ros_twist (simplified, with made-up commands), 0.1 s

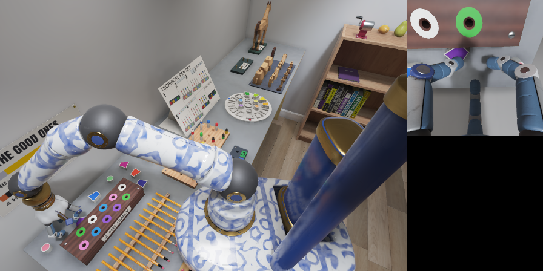R 621 -3 60, 1 0 -100, 86 51 1, 40, tips 0 -28 147, 24 14 146, -24 14 147. Base. Camera 152 323 822, -1 -71 -70, -100 0 2

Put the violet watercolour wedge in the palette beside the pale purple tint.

twist: {linear: {x: -0.004, y: -0.019, z: -0.043}, angular: {x: 0.00, y: 0.00, z: 0.00}}
gripper: {position: 0.040}
thumb: {thumb_x: 0.000, thumb_y: 0.000, thumb_z: 0.000}
index: {index_x: 0.000, index_y: 0.000, index_z: 0.000}
middle: {middle_x: 0.000, middle_y: 0.000, middle_z: 0.000}
cmd_vel: {linear: {x: 0.000, y: 0.000}, angular: {z: 0.00}}
